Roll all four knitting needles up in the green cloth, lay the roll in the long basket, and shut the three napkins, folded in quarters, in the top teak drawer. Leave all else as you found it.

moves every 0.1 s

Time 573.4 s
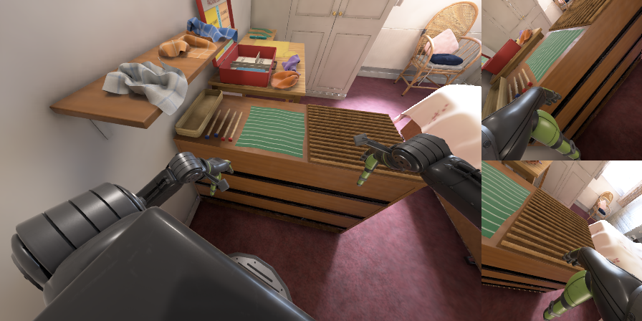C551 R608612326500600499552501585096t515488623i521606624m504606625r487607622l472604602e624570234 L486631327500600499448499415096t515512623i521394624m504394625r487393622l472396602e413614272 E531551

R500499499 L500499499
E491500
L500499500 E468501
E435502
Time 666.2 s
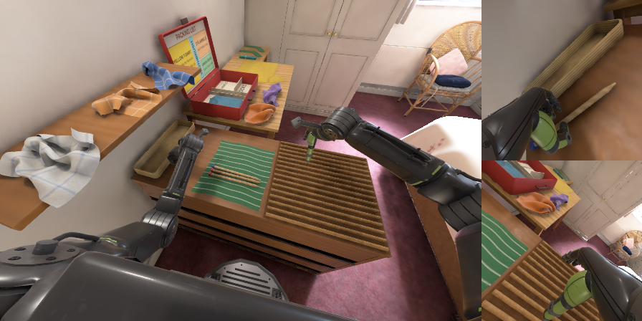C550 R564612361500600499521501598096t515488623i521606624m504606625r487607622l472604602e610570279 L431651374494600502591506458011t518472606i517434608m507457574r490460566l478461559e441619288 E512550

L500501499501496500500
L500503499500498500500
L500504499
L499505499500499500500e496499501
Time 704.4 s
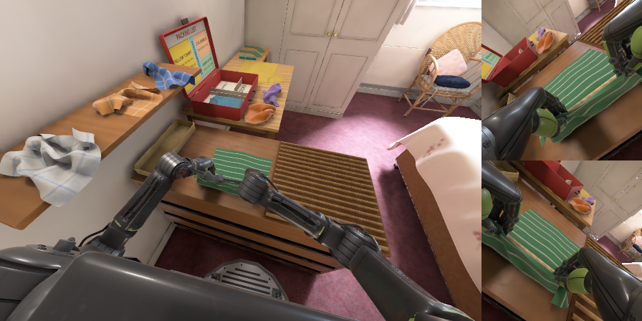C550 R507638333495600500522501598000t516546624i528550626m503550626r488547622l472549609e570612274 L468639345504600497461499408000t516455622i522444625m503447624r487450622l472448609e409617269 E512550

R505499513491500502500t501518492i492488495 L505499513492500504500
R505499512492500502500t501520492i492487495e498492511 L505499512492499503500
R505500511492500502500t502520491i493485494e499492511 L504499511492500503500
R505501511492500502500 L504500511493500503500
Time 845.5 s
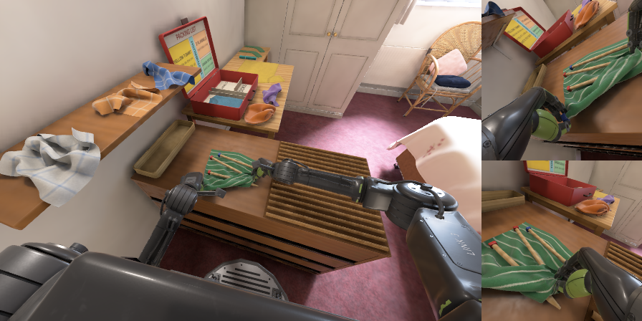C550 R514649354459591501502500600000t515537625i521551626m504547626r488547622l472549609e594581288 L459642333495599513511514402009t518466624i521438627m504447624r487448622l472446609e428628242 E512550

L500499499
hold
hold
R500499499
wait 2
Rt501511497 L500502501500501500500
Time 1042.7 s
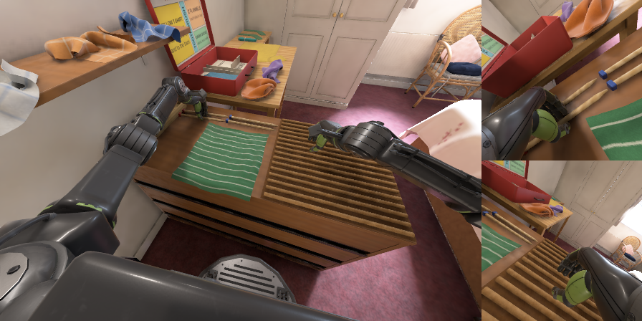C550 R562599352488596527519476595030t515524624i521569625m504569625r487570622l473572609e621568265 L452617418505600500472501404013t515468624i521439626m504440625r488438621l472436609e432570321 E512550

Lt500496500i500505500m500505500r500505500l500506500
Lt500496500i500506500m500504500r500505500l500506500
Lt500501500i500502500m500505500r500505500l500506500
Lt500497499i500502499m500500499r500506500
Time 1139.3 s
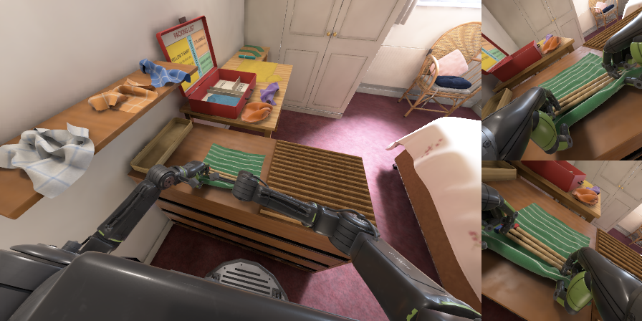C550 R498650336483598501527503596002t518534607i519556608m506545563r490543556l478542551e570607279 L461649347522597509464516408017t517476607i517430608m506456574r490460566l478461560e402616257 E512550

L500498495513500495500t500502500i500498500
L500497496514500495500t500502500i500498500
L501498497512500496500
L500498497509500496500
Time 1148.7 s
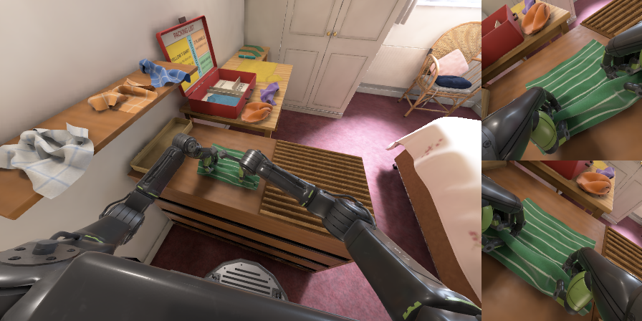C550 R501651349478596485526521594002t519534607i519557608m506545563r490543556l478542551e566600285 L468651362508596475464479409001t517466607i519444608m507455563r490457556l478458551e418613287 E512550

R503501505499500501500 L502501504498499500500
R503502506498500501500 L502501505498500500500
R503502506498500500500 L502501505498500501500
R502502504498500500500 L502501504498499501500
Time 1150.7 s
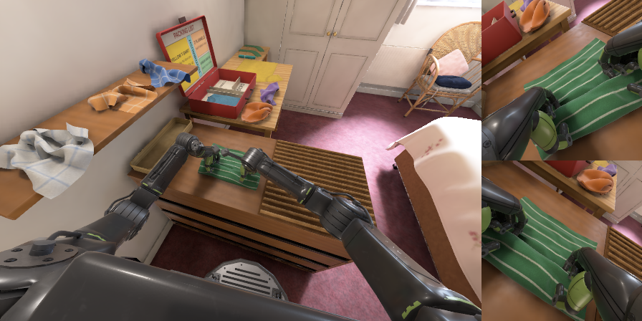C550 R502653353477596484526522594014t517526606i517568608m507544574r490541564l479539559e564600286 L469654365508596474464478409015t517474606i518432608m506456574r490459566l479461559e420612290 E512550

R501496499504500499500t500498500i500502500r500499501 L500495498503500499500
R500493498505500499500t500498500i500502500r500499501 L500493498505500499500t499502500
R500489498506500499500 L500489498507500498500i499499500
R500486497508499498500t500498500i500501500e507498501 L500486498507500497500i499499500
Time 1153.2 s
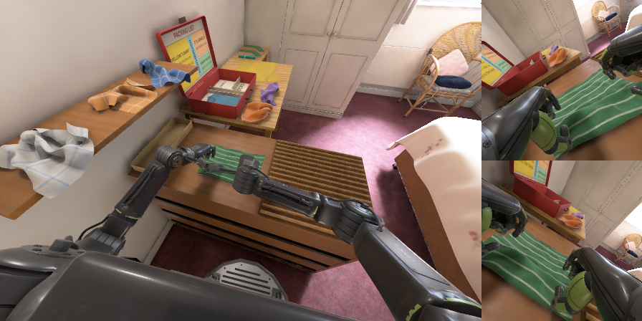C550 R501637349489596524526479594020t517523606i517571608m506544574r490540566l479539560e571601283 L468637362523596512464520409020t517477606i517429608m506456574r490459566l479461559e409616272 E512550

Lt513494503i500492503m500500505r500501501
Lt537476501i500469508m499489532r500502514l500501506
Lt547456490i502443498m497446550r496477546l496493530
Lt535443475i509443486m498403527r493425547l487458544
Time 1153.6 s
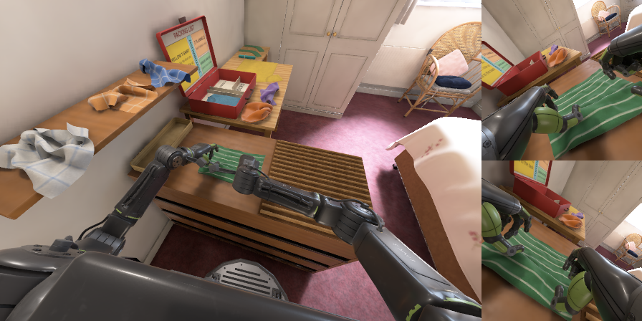C550 R501637349489596524526479594020t517523606i517571608m506544574r490540566l479539560e571601283 L468637362523596512464520409023t554455608i516394616m505441612r490459589l481461571e409616272 E512550

Lt506443467i508467485m500406491r493397510l478425521
Lt490462475i507489491l486428493
Lt487483489i503495494l495463484
Lt490495499i502496496m500496495r500492492l501489491
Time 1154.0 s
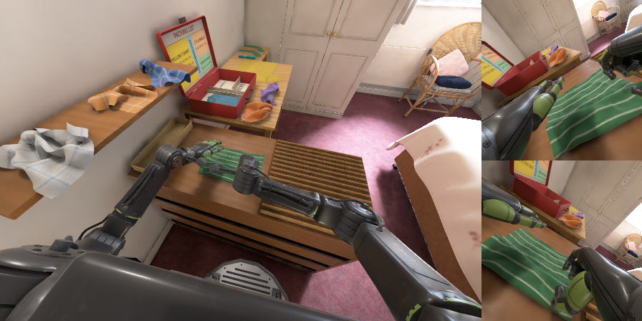C550 R501637349489596524526479594020t517523606i517571608m506544574r490540566l479539560e571601283 L468637362524596512464520409030t559398575i526358598m505347603r483357599l459382589e409616272 E512550

Ri500501500 Lt495497499m500498497l501495495
Rt513506503i499508503m499500507r500499501 Lm500499499r500499499
Rt536524501i500531508m498510532r500500517l500499506 Lt499500501
Rt547544489i502557498m497553550r497527548l496508530 Lt499500501
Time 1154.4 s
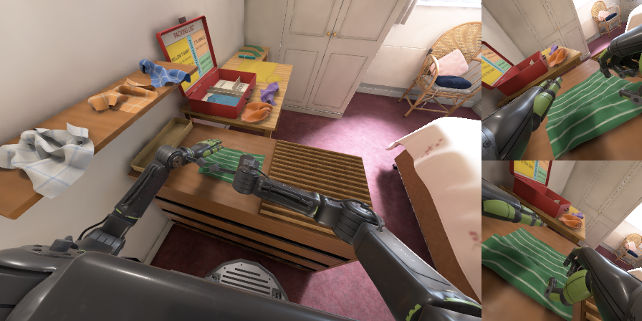C550 R501637349489596524526479594019t534531610i516584614m506544587r490539572l479539561e571601283 L468637362523596512464520409030t556396574i527357597m505346601r483355597l460377585e409616272 E512550

Rt535557474i506557486m498597526r493579545l487542543 Lt500500499m500499499
Rt506556467i508533485m500594491r493596512l479575521 Lt500500499m500499498
Rt489539474i508513490r496572482l486571493
Ri505505494r499530481l495540482
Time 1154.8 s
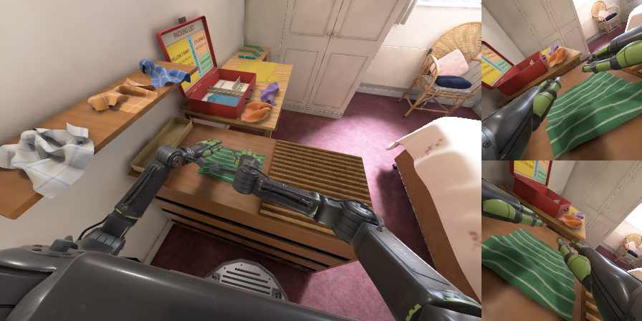C550 R501637349489596524526479594030t562601574i525641600m504651605r482640603l459616592e571601283 L468637362523596512464520409029t555396574i527357597m505348604r483355597l460377585e409616272 E512550

Rt491507496m500505495r500509491l501512491 Lm500499498
R500500498501500500500t495502501m500502498r500503496l501503496 L500500498501500500500m500499498
R499506495503498499500t498501501 L499505495504501499500m500498497
R498512492505497497500t499500502 L497511491506502499500
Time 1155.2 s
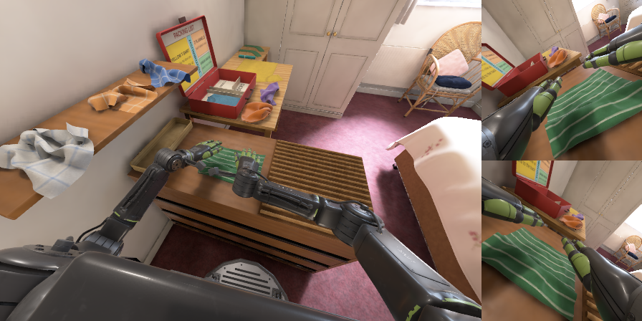C550 R500639348490596527524476594029t556604574i527643596m504654602r482645598l460622585e571602283 L467639360524596516463524410028t555396574i527357597m505349606r483355597l460377585e408616270 E512550

R497517489508497496500l500501499 L496517487508504499500m500497496
R496520487510496495500t501499501 L494520486511505499500
R495523485510495495500t501500500 L493523485512504498500
R495524485510495495500t500500499e498510491 L494524484511504498500
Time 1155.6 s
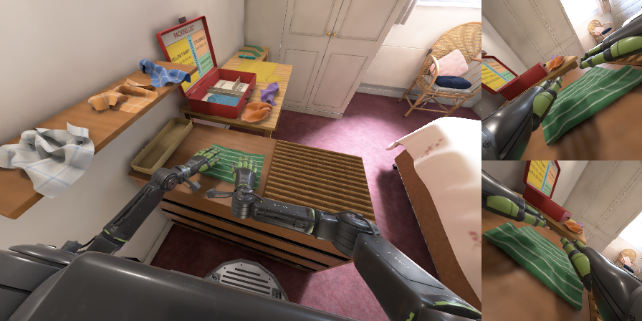C550 R498648343495592540516462591030t557603574i527643596m504654602r482645598l460623585e571607278 L465648355528592529459539417028t555396574i527357597m505349606r483355597l460377585e403617258 E512550

R496524487509496495500t501500500e497509492 L495524485510504499500
R496523488508496496500t497501500e495509491 L495523487510504499500
R496521490506497497500t494502500e495508492 L496520490507503499500
R498518492504498498500t495502500 L497518493504502499500
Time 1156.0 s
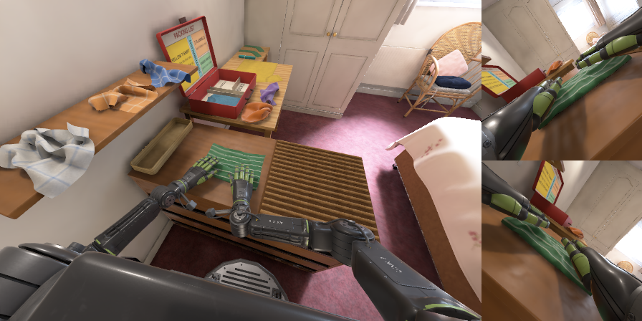C550 R496658339498587549509451587029t554604574i527643596m504654602r482645598l460623585e569611275 L463658351531587538455549425028t555396574i527357597m505349606r483355597l460377585e398614252 E512550

R500516495502499499500t498501500 L499516495
R500515497t498501500 L500514497501500500500
R500513498t501500500 L500513498
R501511499 L500511499
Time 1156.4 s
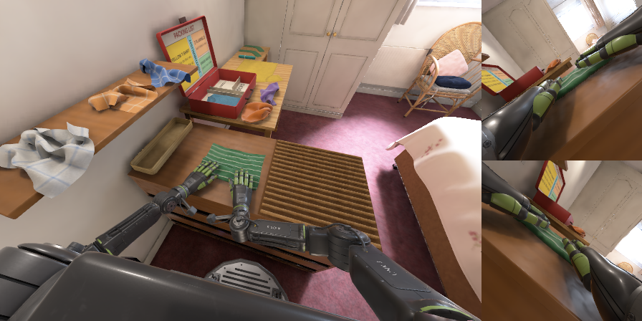C550 R496664338498586550508450586029t554605574i527643596m504654602r482645598l460623585e567613272 L462664350532586540455551426029t555396574i527357597m505348604r483355597l460377585e397612253 E512550

R500508499 L500509499
R500505499t499500500 L500508498m499498497
R501503501t501499500 L501506500m499498497
R502501504t502499500 L502505503m499498497r499504505
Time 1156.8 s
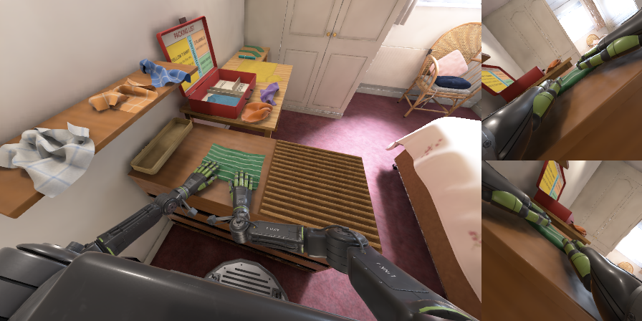C550 R496667338498586550508450586029t554604574i527643596m504654602r482645598l460623585e566614272 L462665350532585541455552427030t555396574i527357597m505345601r483352593l460377585e397612255 E512550

R503499507 L503504506m499498497
R504499510 L503503508m499498497r499506507
R505499512e500495506 L504503510m500499496
R505499513e500494507 L505502511r499506507
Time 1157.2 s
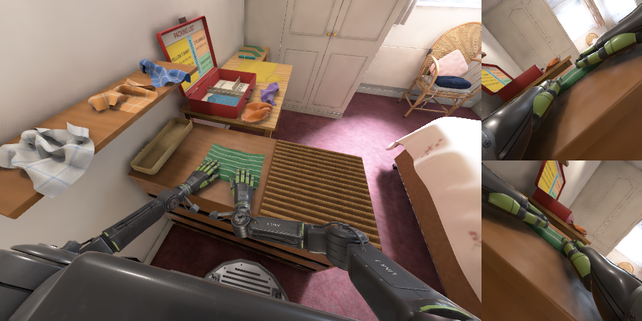C550 R498666343498586550508450586030t556604574i527643596m504654602r482645598l460623585e566613273 L464667354532586540455550426031t555396574i527357597m504345599r482357599l460377585e398612258 E512550

R505499513e500495506 L506499514m500501500r500501502
R506499513 L506498513m500502504r501498498
R505499512 L505498512
R504499510 L504498511
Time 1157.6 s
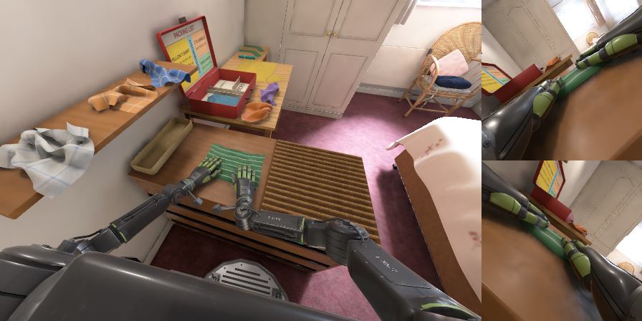C550 R500667348498587550508450586030t556604574i527643596m504654602r482645598l460623585e566611275 L466667360532586539455550426030t555396574i527357597m504346602r483356598l460377585e400613263 E512550

R503498508 L503499509r500499499
R503498506 L503499506
R502499503 L502499502
R501499501
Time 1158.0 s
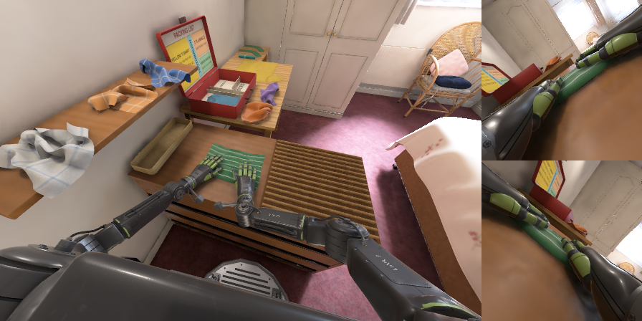C550 R501667351498587550508450586030t556604574i527643596m504654602r482645598l460623585e566610276 L466667362532586539455550426030t555396574i527357597m504347602r483355598l460377585e401613266 E512550

L500498500
hold
hold
R500496498 L500496498
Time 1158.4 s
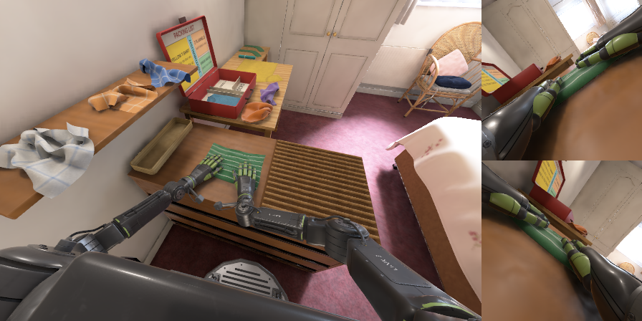C550 R501667351498587550508450586030t556604574i527643596m504654602r482645598l460623585e566610276 L466667362532586539455550426030t555396574i527357597m504347602r483355598l460377585e401613267 E512550

R500493497 L500493497
R500493496 L500493496
R500494495 L500494495
R498496492 L498496491
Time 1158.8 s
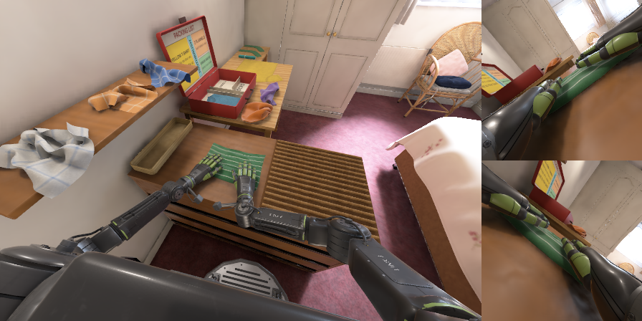C550 R500664349498586550508450586030t556604574i527643596m504654602r482645598l460623585e567610276 L466664361532586539455550426030t555396574i527357597m504347602r483355598l460377585e401613265 E512550

R497498487 L497498487
R495499482e500503497 L495498483
R494500480e499503496 L494499480
R494499482e498504495 L495499482
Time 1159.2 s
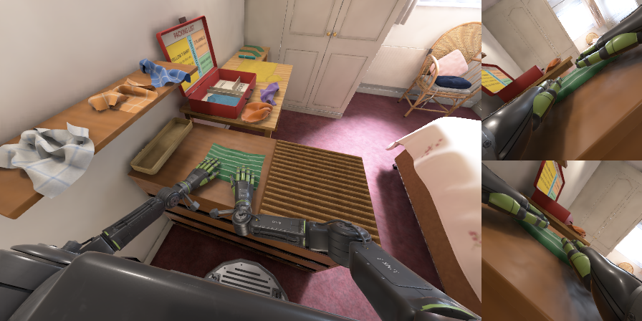C550 R498664342498586550508450586030t556604574i527643596m504654602r482645598l460623585e567611274 L463664353532586539455550426030t555396574i527357597m504347602r483355598l460377585e398613258 E512550

R495500486e499504496 L497499486
R498501492 L498501492
R500503496 L499503496
R500504497 L500505497
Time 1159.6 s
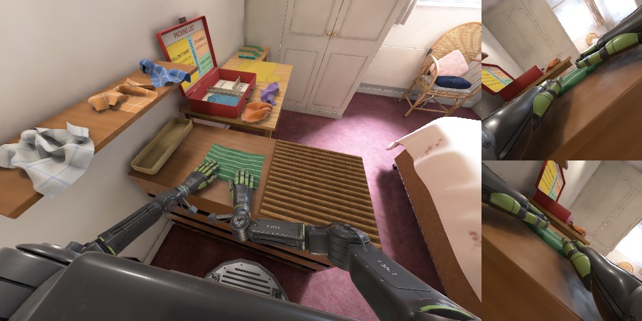C550 R497665339498586550508450586030t556604574i527643596m504654602r482645598l460623585e567613273 L462665351532586539455550426030t555396574i527357597m504347602r483355598l460377585e397612255 E512550

R500506498 L500506498
R500506498 L500505498
R500504499 L501503499
R501501501 L501502501
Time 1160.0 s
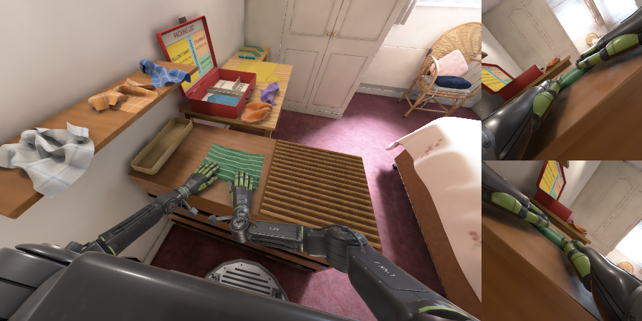C550 R496667339498586550508450586030t556604574i527643596m504654602r482645598l460623585e566613272 L462667350532586540455551426030t555396574i527357597m504347602r482354597l460376583e397612255 E512550

R502500504 L502501503l500502502
R503499507 L503501506l500502503
R504499509 L504501509r500502501
R505499512 L505501512l500503503
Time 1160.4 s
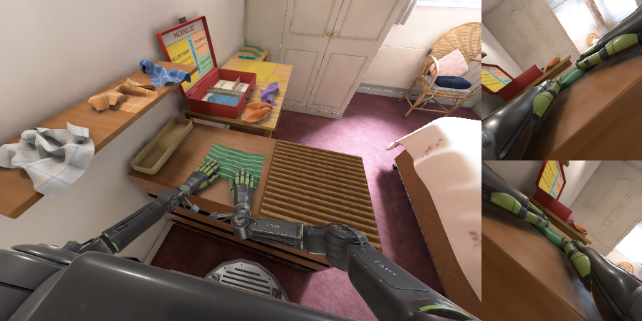C550 R497667341498586550508450586030t556604574i527643596m504654602r482645598l460623585e566613273 L463667353532586540455551427030t555396574i527357597m504347602r483354597l460376584e398613258 E512550

R505499514 L505501513l500502502
R505499514 L506501513l500503503
R505499513e499494506 L506501514r499502502
R506499513e499494507 L506501513l500504504
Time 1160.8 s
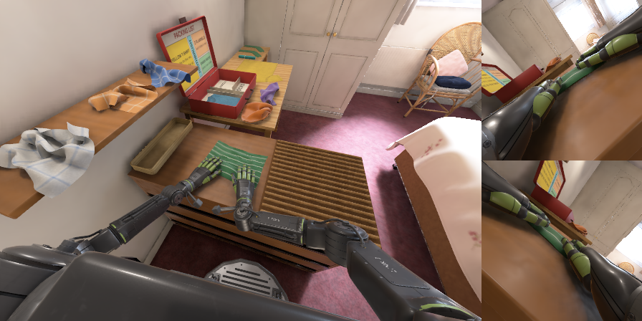C550 R500667348498586550508450586030t556604574i527643596m504654602r482645598l460623585e566611275 L465667360532586540455551427030t555396574i527357597m504347602r482356597l460376584e400613264 E512550

R505499512 L505501512r499502503
R504499509 L504501509r500502502
R503499507 L503501507r500502502
R501499504 Lr500499500l500503504
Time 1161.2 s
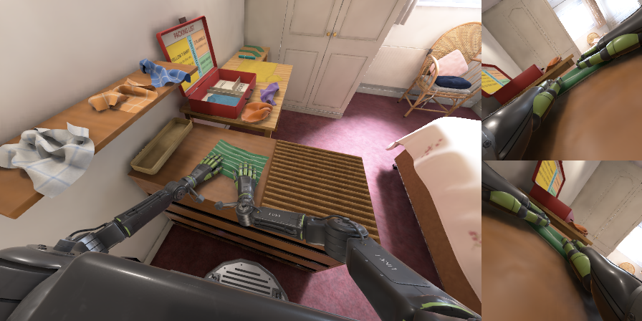C550 R501668352498587550508450586030t556604574i527643596m504654602r482645598l460623585e566610277 L467667364532586541455551427030t555396574i527357597m504347602r482357599l460377584e401613268 E512550

Ll500503504
Lr500499499
hold
hold
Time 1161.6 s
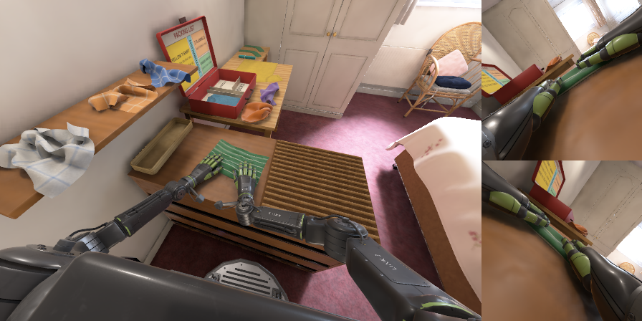C550 R501667352498586550508450586030t556604574i527643596m504654602r482645598l460623585e566610277 L467667364532586541455551427030t555396574i527357597m504347602r482356598l460377585e401613268 E512550

Ll500504504
hold
R501497499 L502500499l500504505
R501494499 L501496498
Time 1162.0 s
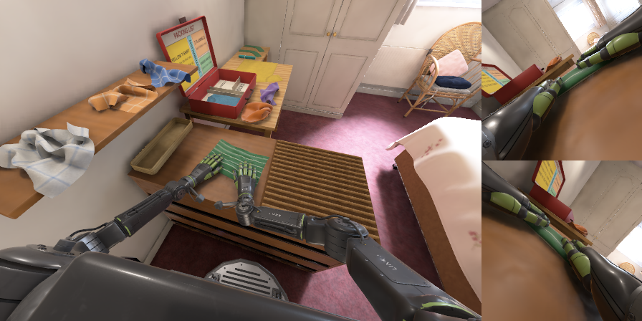C550 R501667352498586550508450586030t556604574i527643596m504654602r482645598l460623585e566610277 L467667364532586540455551427030t555396574i527357597m504347602r482356598l460377585e401613268 E512550

R500491499 L501493497
R500490498 L501491497l501503503
R499489493 L500489493l501501501
R497490487 L497489488l500499498
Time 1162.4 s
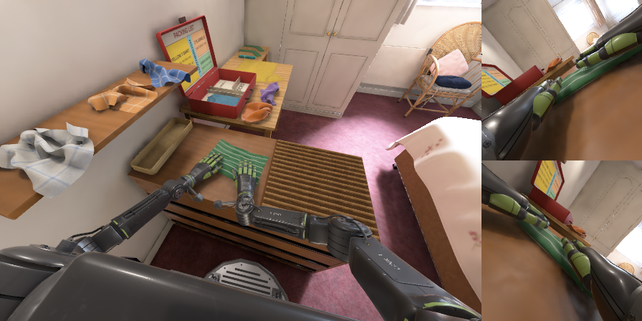C550 R500663350498586550508450586030t556604574i527643596m504654602r482645598l460623585e567609276 L466663361532586539455550426030t555396574i527357597m504347602r482356598l461380589e401613265 E512550

R494490479e503502497 L494489480l500497496
R492490472e502503496 L492489473
R490491468e501505493 L491490468l500498498e490497467
R490492467e499507492 L490491467e490495467
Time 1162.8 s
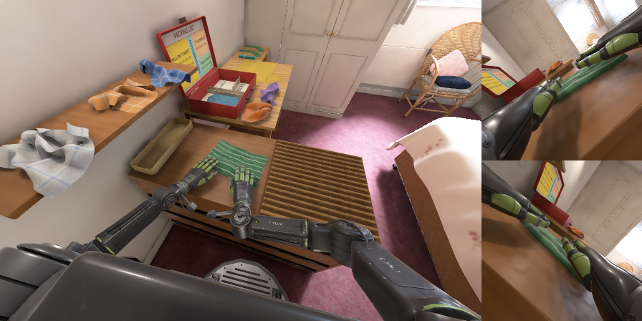C550 R496659338498586550508450586030t556604574i527643596m504654602r482645598l460623585e569611274 L462659350532586539455550426030t555396574i527357597m504347602r482356598l460377585e397613254 E512550

R491493471e498507492 L491493470
R493494476e497506494 L493494476
R495496485 L496496485
R498498494 L499498494
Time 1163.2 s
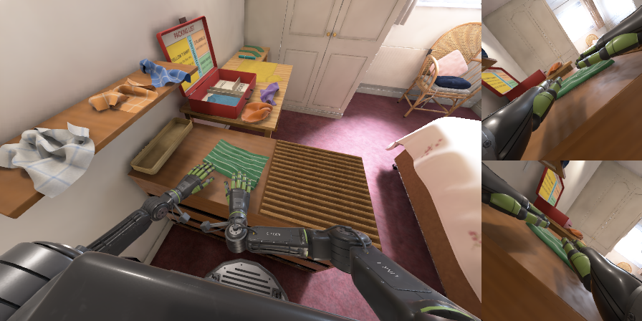C550 R494657330498586550508450586030t556604574i527643596m504654602r482645598l460623585e568613272 L459657341532586539455550426030t555396574i527357597m504347602r482356598l460377585e394610244 E512550

hold
hold
R501499500
hold
R500501503 L496498500
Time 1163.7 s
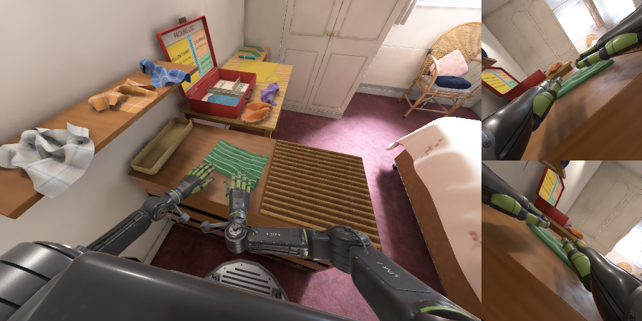C550 R493657329498587550508450586030t556604574i527643596m504654602r482645598l460623585e568613272 L459657341532586539455550426030t555396574i527357597m504347602r482356598l460377585e394610243 E512550

R498504509 L489496502
R496506514 L482495503
R494507517 L478494504
R494508518 L476494504
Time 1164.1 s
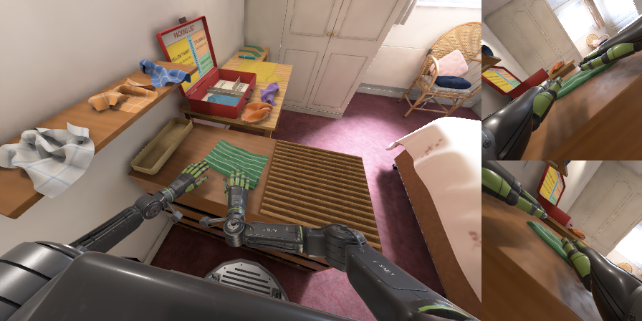C550 R492660335498587550508450586030t556604574i527643596m504654602r482645598l460623585e565613273 L452655342532586539455550426030t555396574i527357597m504347602r482356598l460377585e387603247 E512550

R494508517 L477493504
R496508514 L481494503
R497508510 L487496502
R499509506e493499502 L492497501
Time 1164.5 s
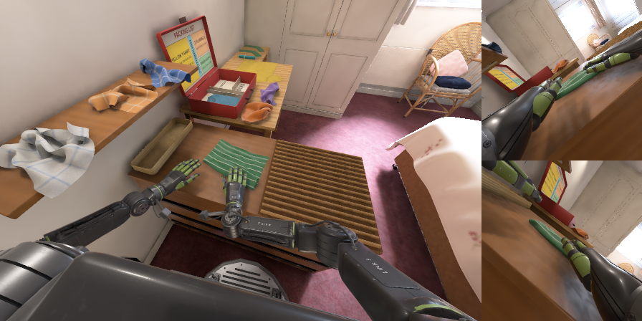C550 R490664341498587550508450586030t556604574i527643596m504654602r482645598l460623585e560613274 L444654344532586539455550426030t555396574i527357597m504347602r482356598l460377585e379592251 E512550

R500509502e495499501
R501508500
R501507499
R501504500
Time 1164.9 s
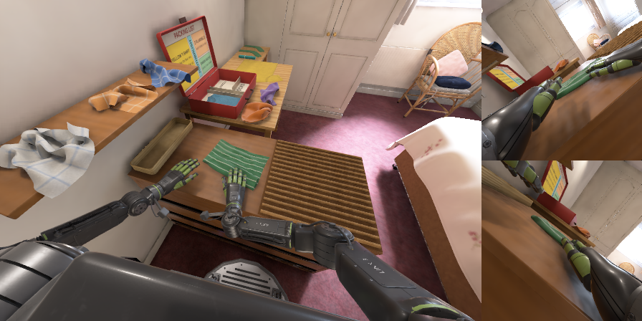C550 R489668342498587550508450586030t556604574i527643596m504654602r482645598l460623585e558613274 L443653344532586539455550426030t555396574i527357597m504347602r482356598l460377585e379591252 E512550

R502501502
R503499505
R505499508i500500501l500499501
R506499511
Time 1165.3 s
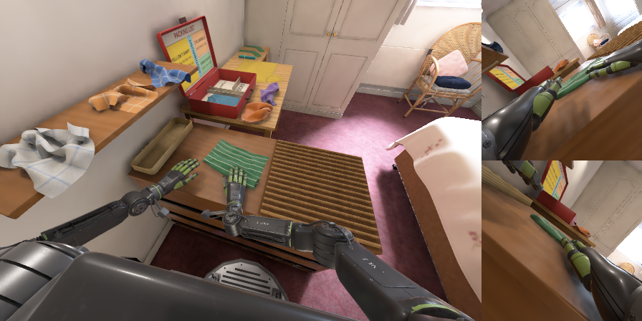C550 R490668344498586550508450586030t556604574i527644596m504654602r482645597l460623585e559613274 L443653344532586539455550426030t555396574i527357597m504347602r482356598l460377585e379591252 E512550

R507499513
R507499513
R507499514
R507499514
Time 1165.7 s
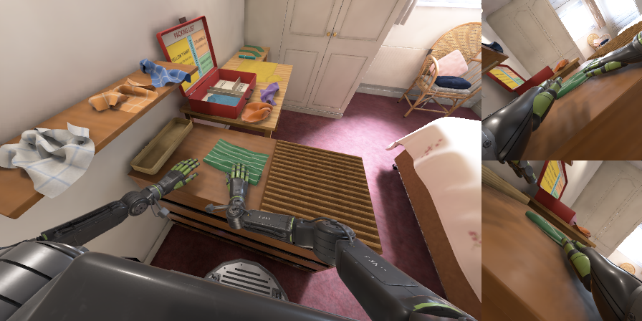C550 R493668350498586550508450586030t556604574i527644597m504654602r482645597l460622585e559611276 L443653344532586539455550426030t555396574i527357597m504347602r482356598l460377585e379591252 E512550

R507499512e500495506
R506499510e500495506
R505499508
R503499504
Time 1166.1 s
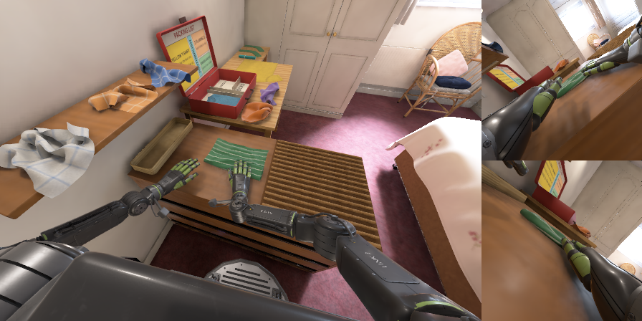C550 R495668355498586550508450586030t556604574i527643597m504654602r482645597l460622585e559609278 L443653344532586539455550426030t555396574i527357597m504347602r482356598l460377585e379591252 E512550

hold
R501499500
hold
hold
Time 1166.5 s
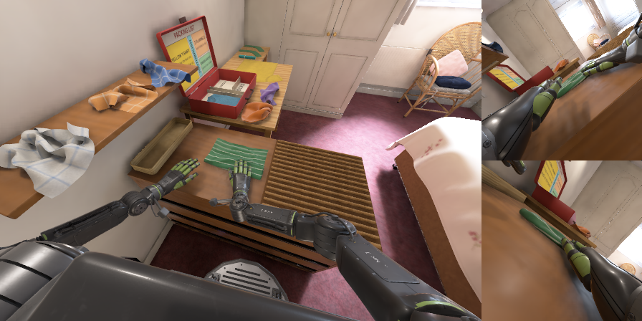C550 R496668355498586550508450586030t556604574i527643597m504654602r482645597l460622585e559609278 L443653344532586539455550426030t555396574i527357597m504347602r482356598l460377585e379591252 E512550

hold
Rr500500501
hold
hold
hold
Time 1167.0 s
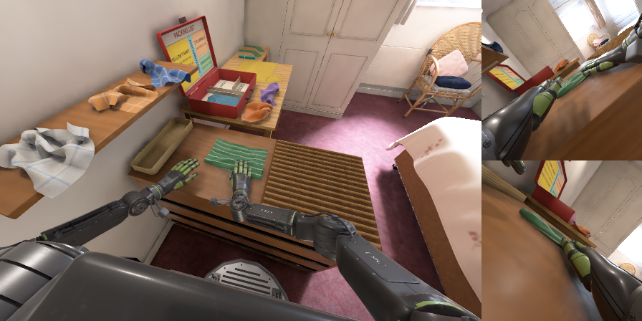C550 R496668355498586550508450586030t556604574i527643597m504654602r482646597l460622585e559609278 L443653344532586539455550426030t555396574i527357597m504347602r482356598l460377585e379591252 E512550

L501499499
Rr500499500 Le501501499
hold
Rr500500499
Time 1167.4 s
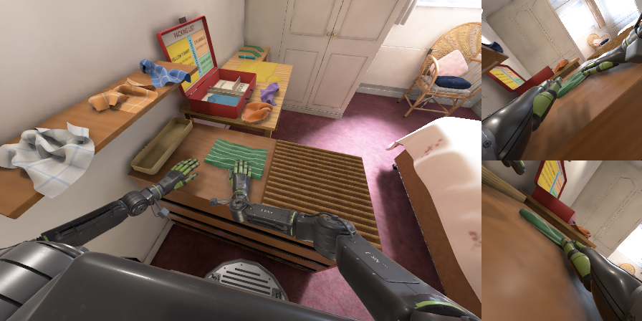C550 R496668355498586551508450586030t556604574i527643597m504654602r483644599l460622585e559609278 L443653344532586539455550426030t555396574i527357597m504347602r482356598l460377585e379591251 E512550

Rr500499500 Le501501499
Rr499499499
Rr499499499
Rr499499498 Le501501499
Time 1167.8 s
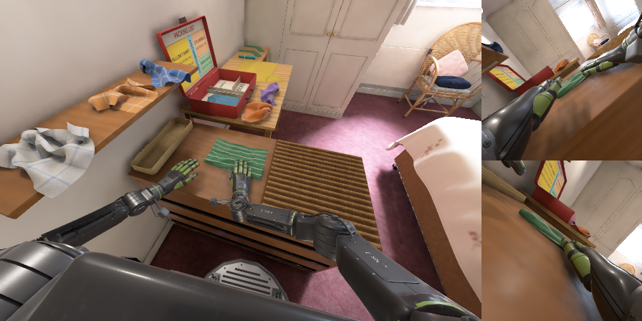C550 R496668355498586551508450586030t556604574i527643597m504654602r482644599l460622585e559609278 L443653344532586539455550426030t555396574i527357597m504347602r482356598l460377585e379592251 E512550

Rr500500497 Le501501499
Rr499503493 Le501501499
Le501502498
Rr500502499 L501499499e502502498
